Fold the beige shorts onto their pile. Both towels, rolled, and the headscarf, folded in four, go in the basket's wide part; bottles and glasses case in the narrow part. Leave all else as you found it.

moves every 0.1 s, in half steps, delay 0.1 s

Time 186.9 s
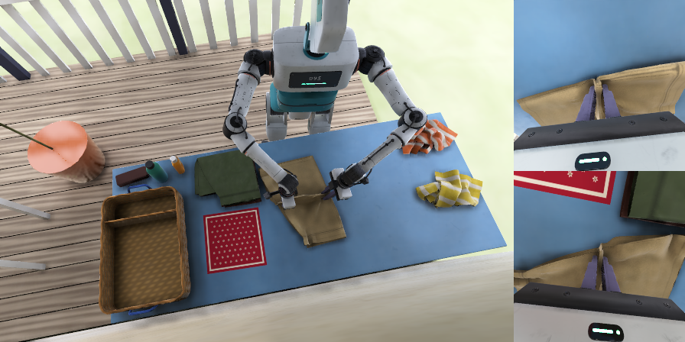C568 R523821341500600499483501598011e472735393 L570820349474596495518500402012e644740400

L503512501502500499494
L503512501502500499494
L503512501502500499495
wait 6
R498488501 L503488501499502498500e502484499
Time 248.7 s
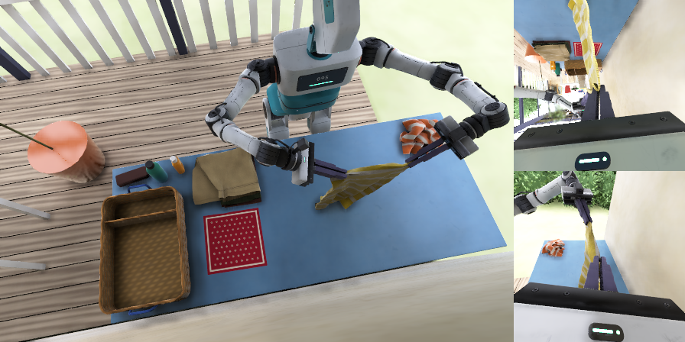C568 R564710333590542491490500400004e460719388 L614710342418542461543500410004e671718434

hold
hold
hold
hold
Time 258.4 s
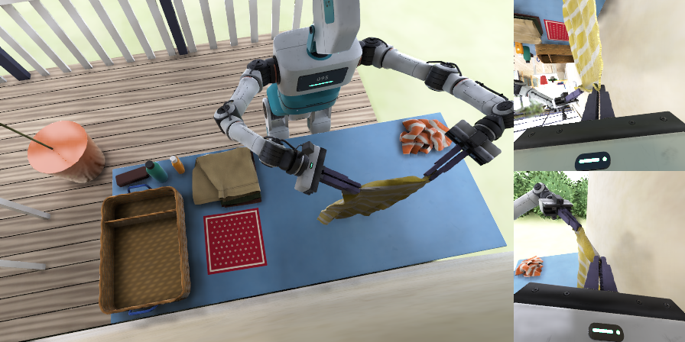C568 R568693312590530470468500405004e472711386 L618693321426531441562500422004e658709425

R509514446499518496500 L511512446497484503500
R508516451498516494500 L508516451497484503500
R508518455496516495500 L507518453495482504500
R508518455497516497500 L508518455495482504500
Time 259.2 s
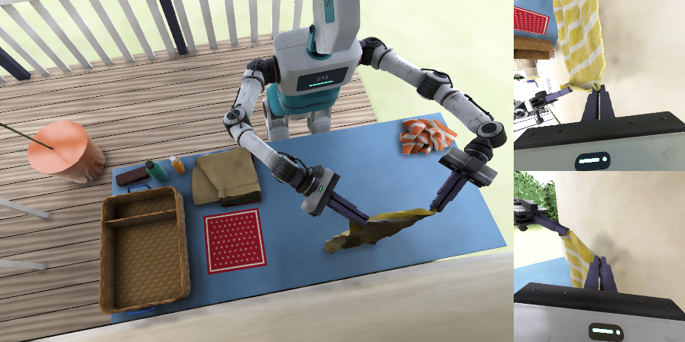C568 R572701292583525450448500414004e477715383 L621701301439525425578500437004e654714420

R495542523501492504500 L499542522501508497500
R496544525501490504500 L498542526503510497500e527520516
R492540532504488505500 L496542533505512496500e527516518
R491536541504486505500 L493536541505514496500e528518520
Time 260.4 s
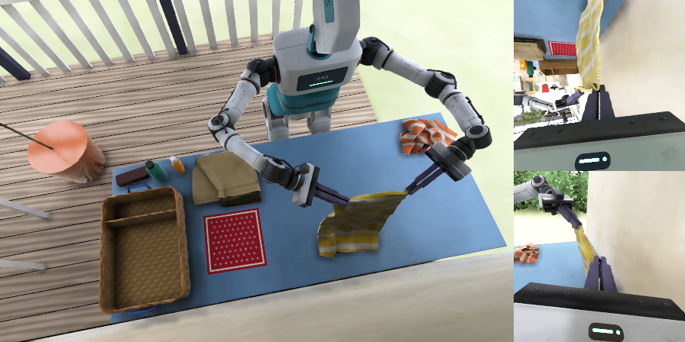C568 R567727318590536476474499403004e459729388 L617727326424537447557500418004e672728434

R489546554503484508500 L492546556504516494500e522514528
R491546554502484506500 L492546556504516494500
R488546553502484506500e475514515 L491548554504516494500
R488546553500484506500e477510514 L493548553504516494500
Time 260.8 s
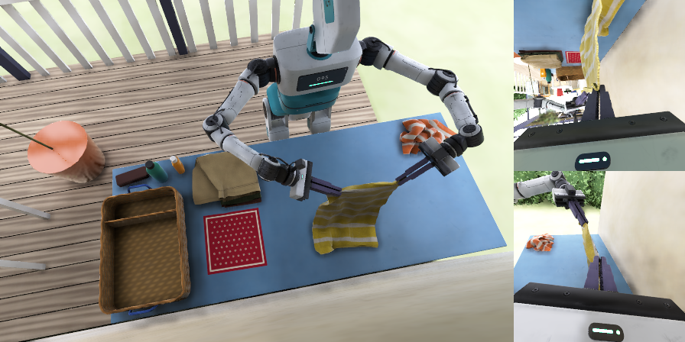C568 R565737330590541486485500401004e453732391 L615737338420541456548500412004e677732440

R489548554500484506500 L493548555504516494500
R488550553503486508500 L493548553502514493500
R490550552502488506500 L491550554502512493500
R491552554500488506500 L493552555502512495500
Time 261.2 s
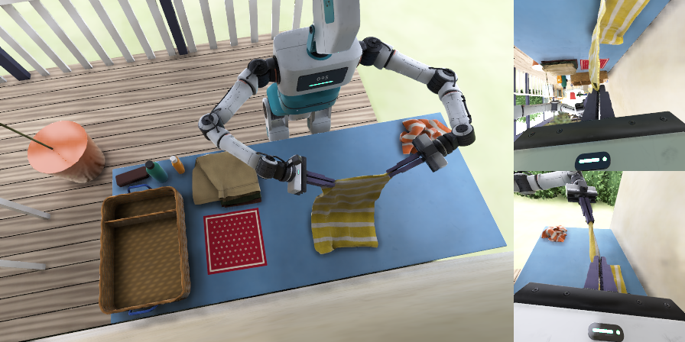C568 R562748341589545496496500400004e448736394 L613748350418545466538499407004e681736446

R489554554500488506500 L493554553502510495500
R489554554502490506500 L493554553502510495500e515508533
R488554553501490504500 L491554554502510495500
R490554552499490504500 L491554554501510496500
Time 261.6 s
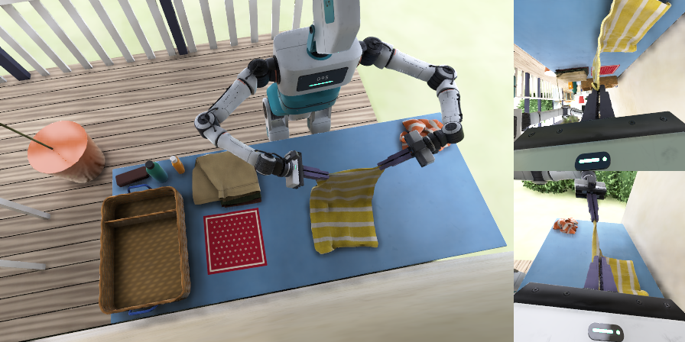C568 R560760353588548503503500400004e443740399 L611760362417549473531500405004e684739453

R491554554500490506500 L493556553501510496500
R491554554500490506500 L493554553502510495500
R488554553499490504500 L493554553502510495500
R488554553499490504500 L492554551502510495500
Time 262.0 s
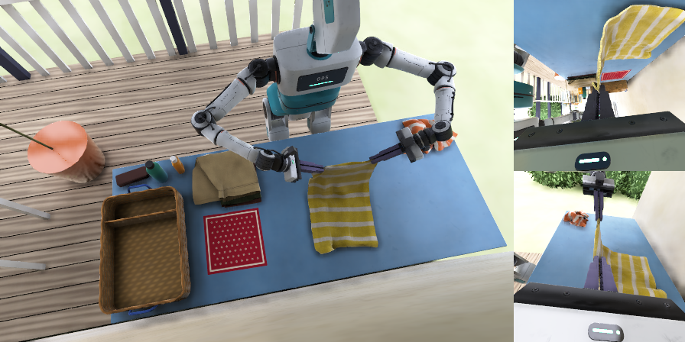C568 R559772365585551509510499401004e439743403 L609772374417551479524500403004e686743461

R490550550 L493552549
R490546546501496502500e482502521 L495548546
R490546544 L494546544500502500500
R491546543 L494546544499504498500
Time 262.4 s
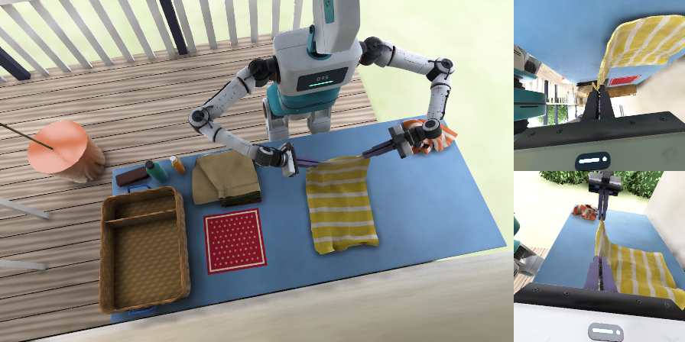C568 R556783376584552512514500401004e435744408 L607783385417553482521500402004e688745468

R491546543500498500500 L494544544
R490544544500496500500 L494544544500502500500
R490544544 L494546544
R491546543501498502500 L494546544500502500500
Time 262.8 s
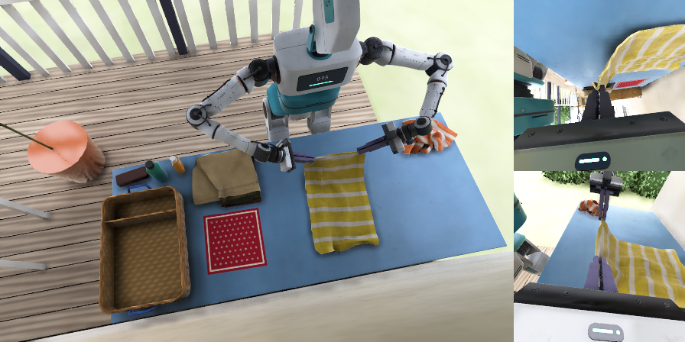C568 R555793386584552513516500401004e432746412 L605793394417553484519500402004e689746475

R491546543 L494546544e501496523
R491546543501498502500 L495544542e501496521
R490540539 L497540539500502500500e501496516
R491536535500498500500 L495538535e501500515
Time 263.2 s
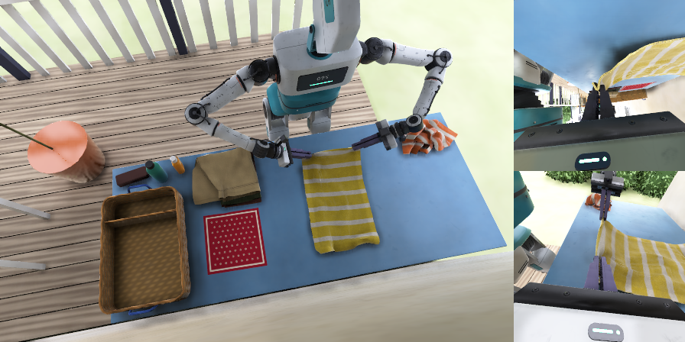C568 R553803395584553514517500401004e430748416 L604802404416553485518500402004e689745480

R492534532 L496534531
R493532530 L498532530501500497500
R496520518 L500520519
R498506505
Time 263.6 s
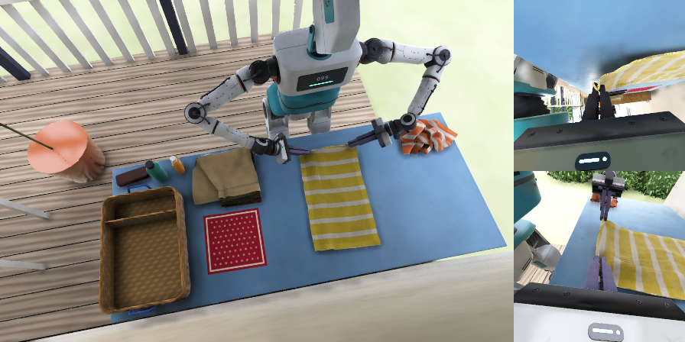C568 R552810402584552514517500401004e429749418 L602809411416553485518500402004e689745484

hold
hold
R501496489501500491500 L504494488499500509500
R502490480502500482500 L506490479496500518500
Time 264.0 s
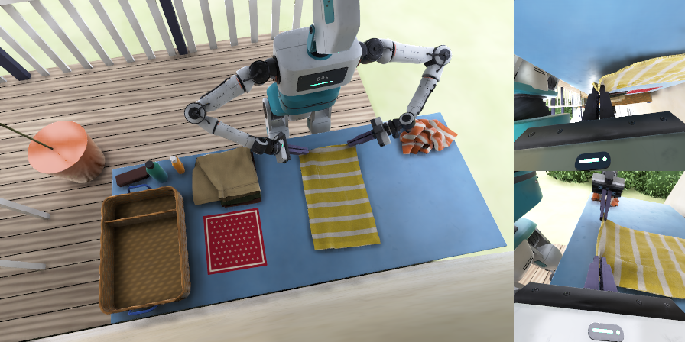C568 R552810402585550515517500401004e429750419 L602809411415551485518500402004e689746483

R502488476503498478500 L506488475495500523500
R500488477504498480500 L507488477496500520500
R501492485502500487500 L506494485498500513500
R500496494
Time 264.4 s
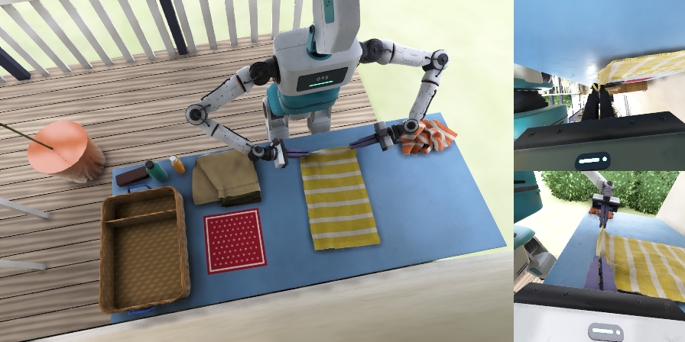C568 R552807398591537516518500402004e429754420 L603807406409537484518500402004e689749481

L502500499
hold
hold
R498500501536514507500 L501500502535486505500
R498500501572530513500 L501500502572472511500
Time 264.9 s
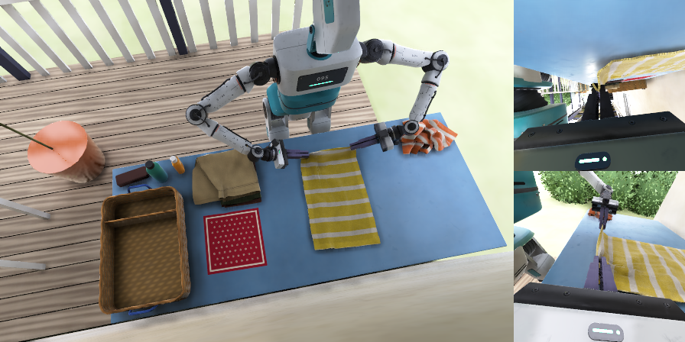C568 R552807397591537516516503401004e429754419 L603807406409537484519504402004e689749481

R500500500586534515500 L502500499583466514500
R500500500586534515500e502484489 L502500499586466515500
R497500499586536515500 L502500499586464515500
R497500499586536515500 L500500500586464515500
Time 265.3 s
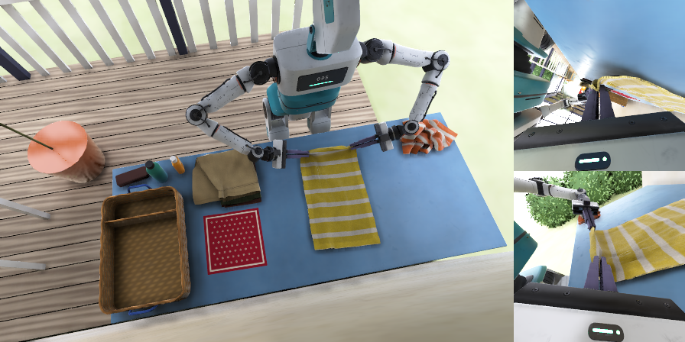C568 R552807397591537516488562422004e430751418 L603807406409537484537562431004e689748480

R498500501586534515500 L501500502586466515500
R500500500584534516500 L503500501586466515500e502488493
R500502500584534516500 L502500499586466515500
R498500501586536515500 L502500499585466513500
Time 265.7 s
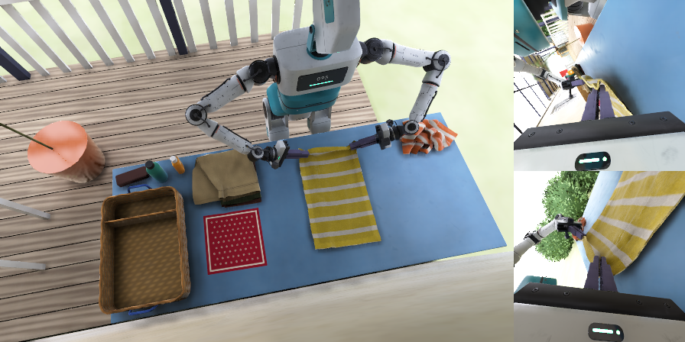C568 R552807397591538516466592480004e430749416 L604807406409537484538592493004e689746479

R497500499586536515500 L501500502586466515500
R500500500586536515500 L501498502586464515500
R500500500586534515500e502482489 L500500500586464515500
R498500501586534515500 L500500500586466515500
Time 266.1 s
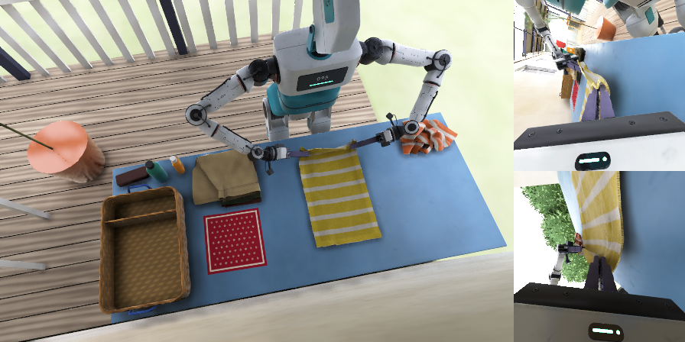C568 R552807397591538516460578548004e431746414 L604807406409537484521578559004e689745478

R497500499586534515500 L502500499586466515500
R500500500586534515500 L502500499587466515500e502488493
R500500500586534515500 L500500500587464515500
R500500500584536516500 L500500500585464513500
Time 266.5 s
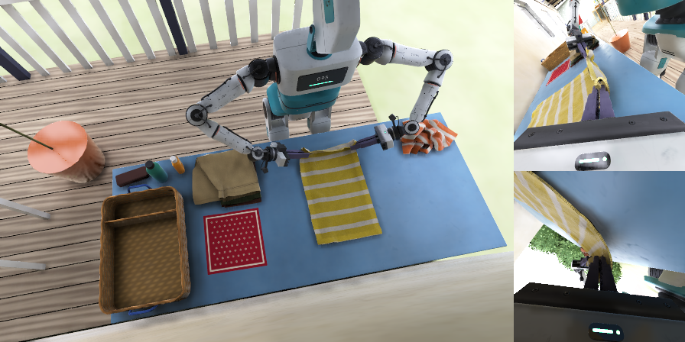C568 R552807397591538517473526593004e432743412 L604807406409537484494526596004e689744477

R498500501584536516500 L501500502585466513500
R500500500586534515500e507478485 L502498499586466515500
R500500500585534513500 L502500499586464515500e499504504
R500500500586534515500e504488492 L500500500586464515500
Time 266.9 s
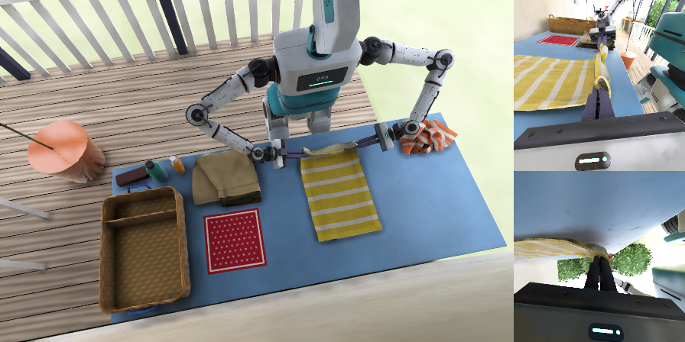C568 R552807397591538516499462592004e433739409 L604807406409537484469462587004e689743477

R498500501586534515500 L501500502586464515500
R500500500586536515500e501496497 L500500500585464513500
R500500500586536515500e500500500 L500500500585466513500
R498498501579532513500 L502500499579468515500
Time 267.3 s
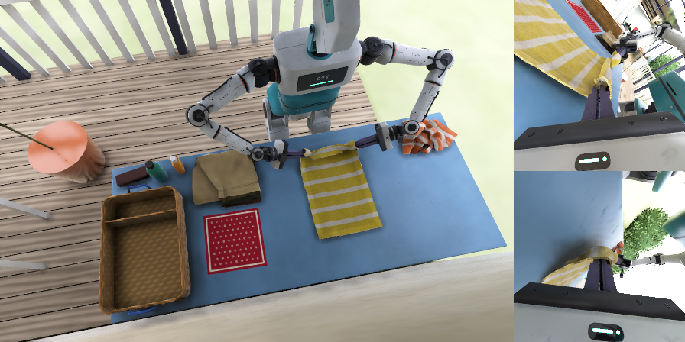C568 R552808398591538516526416548004e434739409 L603807406409538484459416536004e689743476

R499498498549520508500 L502500499549480508500
L501500502518492502500
L501500502
hold
